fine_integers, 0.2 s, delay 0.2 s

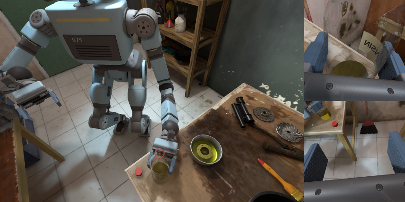R 549 -17 1088, 56 72 -41, 79 -62 0, 94. L 632 420 899, 99 -15 0, -15 -99 0, 74. Camera 817 453 1485, -65 -15 -74, -15 99 -6
54899,-1719,108779,-20680,-10095,-13404,9400,63190,41961,89946,21483,-1654,21386,7415

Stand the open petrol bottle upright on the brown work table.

54915,-1710,108784,-20683,-10095,-13402,9400,63176,41974,89859,21496,-1679,21384,9400
